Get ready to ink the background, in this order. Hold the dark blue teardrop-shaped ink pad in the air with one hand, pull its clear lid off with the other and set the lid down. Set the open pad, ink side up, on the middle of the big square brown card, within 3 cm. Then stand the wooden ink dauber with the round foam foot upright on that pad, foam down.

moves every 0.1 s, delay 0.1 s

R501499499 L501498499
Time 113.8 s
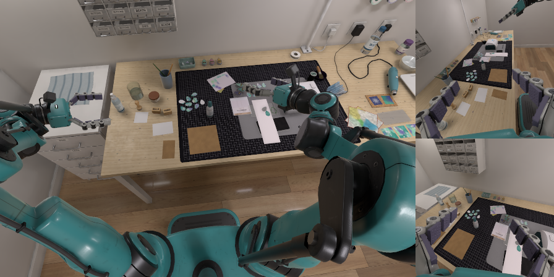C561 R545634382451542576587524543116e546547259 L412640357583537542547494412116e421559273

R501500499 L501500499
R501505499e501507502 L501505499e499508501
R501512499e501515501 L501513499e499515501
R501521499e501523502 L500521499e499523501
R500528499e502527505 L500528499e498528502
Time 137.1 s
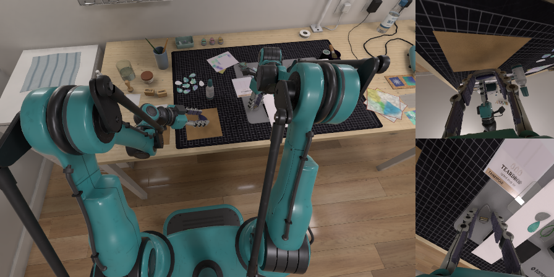C561 R553683396500600500581500559041e547566309 L493676373568561541449500586049e452561291

R499497499
hold
R499490500 L500504499
R500478500 L500513499
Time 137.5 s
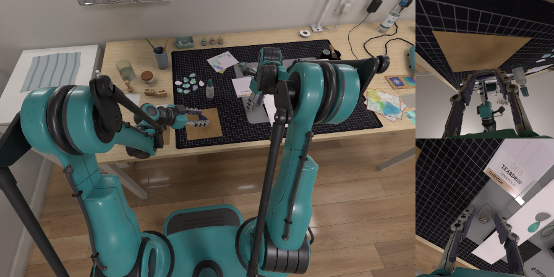C561 R553683396500600500581500559048e547566308 L493676373568561541449500586049e452561291

R503466500504500502500 L500520499
R507458500509500506500 L500520499
R511459501514500510500 L500515499500501501500
R515465502518501512500 L500509499
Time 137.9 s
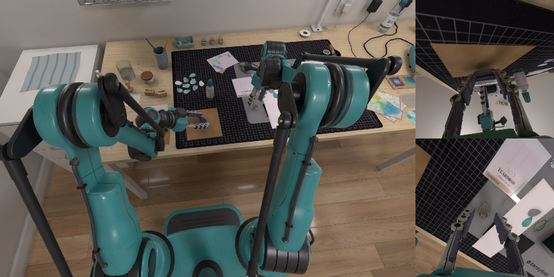C561 R554675396498600503581500559048e547562303 L493682373568561541449500586049e452565296

R516471503520501513500 L500505499
R516475503520501514500
R516477503521501514500
R516477503521501514500
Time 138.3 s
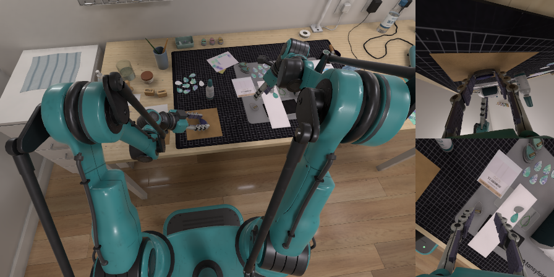C561 R558665398484596523581500558048e551556293 L493684373568561540449500586049e452566298

R517477503521501514500
R517477503520501514500
R516477503520501513500
R515478502519501513500
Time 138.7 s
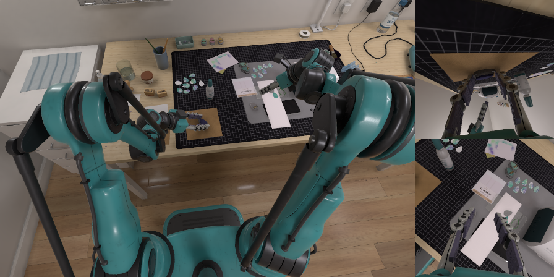C561 R564658399470585544582500557048e554553286 L493684373568561540449500586049e451567298

R513481502516501511500
R510485501512501508500
R507490501508500505500
R504493500505500503500
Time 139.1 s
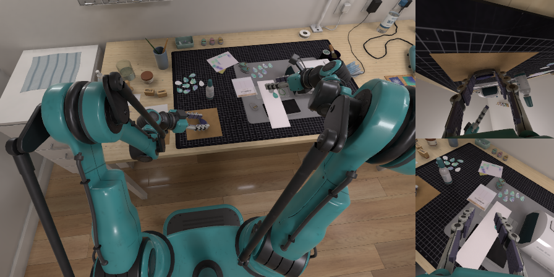C561 R568653400460571558583500556048e557553284 L493684373568561540449500586049e451567298

R501496500503500502500
hold
hold
hold
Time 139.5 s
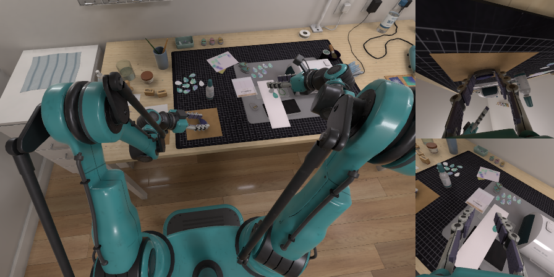C561 R569651400458567561583500556048e558553284 L493684373568561540449500586049e451566298

L499501500500500501519
hold
hold
hold
hold
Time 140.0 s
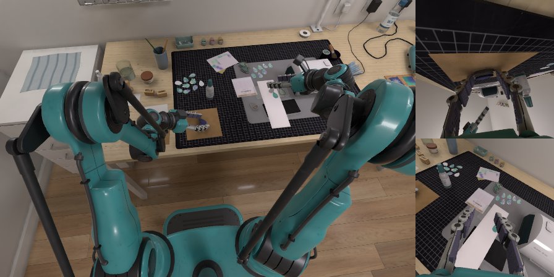C561 R569651400458567562583500556048e558553284 L492684374568561540449500586066e451567298

hold
R500498499 L498498498
L492489494
L482478491500499500500
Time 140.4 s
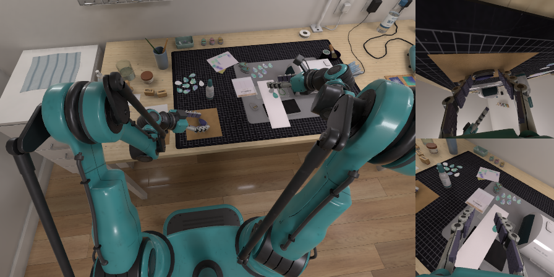C561 R569651400458567561583500556048e558553284 L492684373568562540449499586067e451567298

L468469492500496500500
L454466498500492499500
R499498499 L443470509501486499500
L435477519501481499500
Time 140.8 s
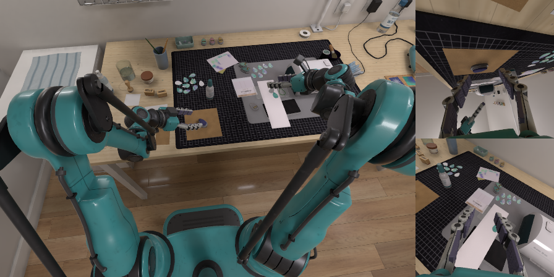C561 R569651400458567562583500556048e558553284 L482675372566562543445500583068e448561290

L431482525501478499500
L430484528501477499500
L429484529501476499500
L429484529502476500500
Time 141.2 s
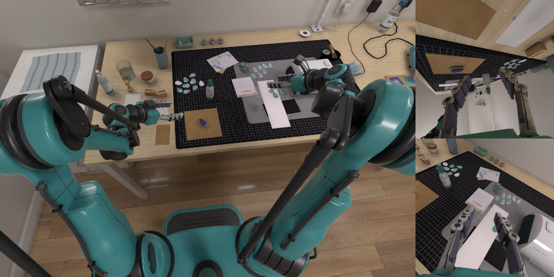C561 R569651400458567562583500556048e558553284 L461670380555561558427500569068e443558284

L428485529502476500500
L428485529502476500500
L428485529501476500500
L428485529501476500500
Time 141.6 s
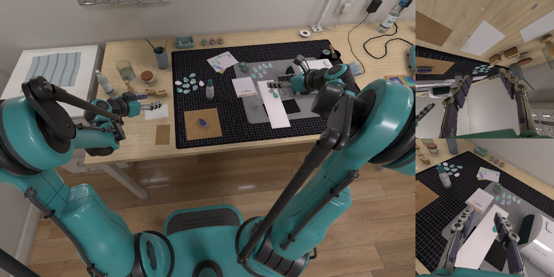C561 R569651400458567562583500556048e558553284 L438665389539560571412500548068e439557281

L428485529501476500500
L429485529502476499500
L435490531502478500500
L444496531502480500500
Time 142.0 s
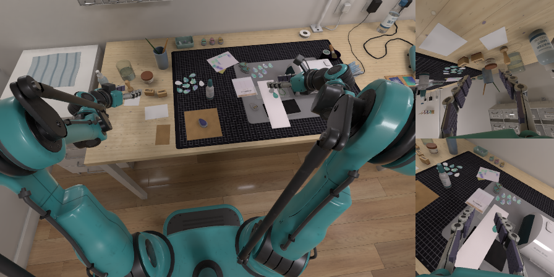C561 R569651400458567562583500556048e558553284 L415661398520559578403500524068e436557281

L462504527501486500500
L480509522
L493509514
L499506508
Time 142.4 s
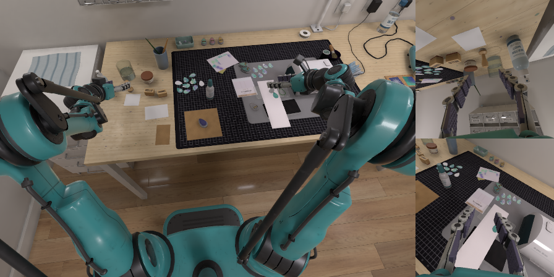C561 R569651400458567562583500556048e558553284 L404662406509558581401501510068e433561285

L500503503
hold
hold
hold
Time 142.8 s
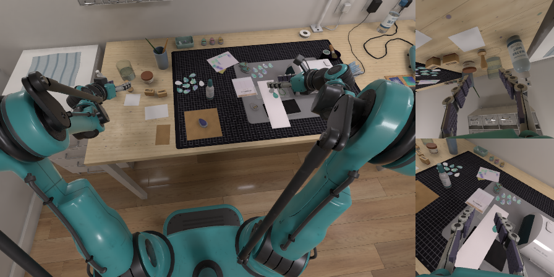C561 R569651400458567562583500556048e558553284 L404664408508558581400500510068e432562288

hold
L501509507501500500500
L501519516
L502526525
L503527529
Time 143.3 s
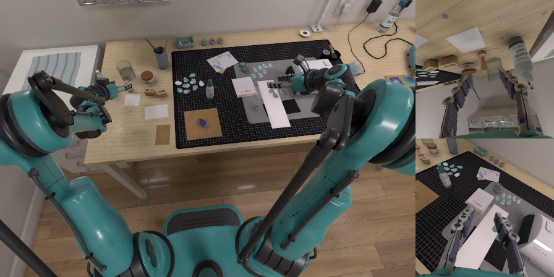C561 R569651400458567562583500556048e558553284 L404668411508557581400500510068e431564290

L503523526
L503517521
L502510514
L501505509
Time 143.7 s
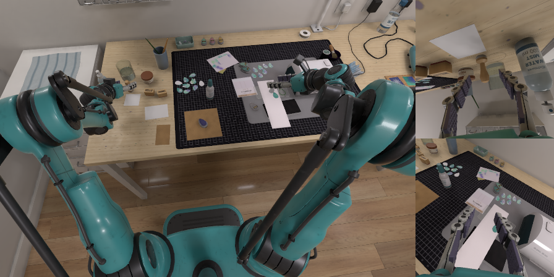C561 R569651400458567561583500556048e558553283 L405675419508557581400500510068e429572299

hold
hold
hold
hold
L500498499501500500460
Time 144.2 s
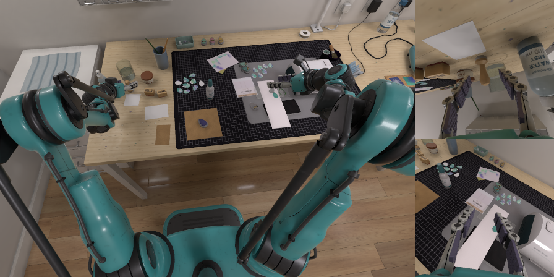C561 R569651400458567562583500556048e558553284 L405677421508558581400500510068e429574301

L500498499501500500460
L500499499500500500460
L500499499500500500460
L500498499500500500472
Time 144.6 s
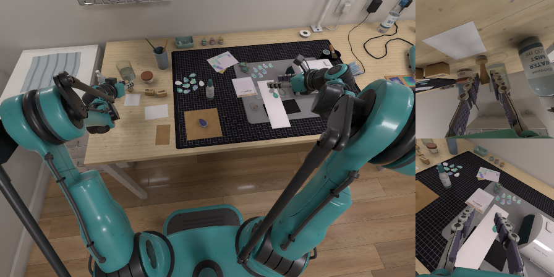C561 R569651400458567562583500556048e558553284 L405677421508557582400500510025e429574301

hold
L500496499
L500485497
L501473493
